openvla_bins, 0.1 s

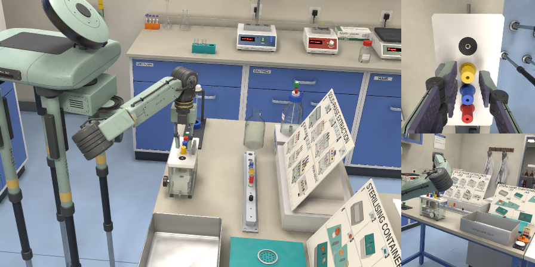R -60 34 1642, -3 87 49, -100 -7 6, 28. Base. Camera 1026, 3 -87 -49

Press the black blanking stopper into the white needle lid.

131 116 120 128 128 128 68 128 128 128
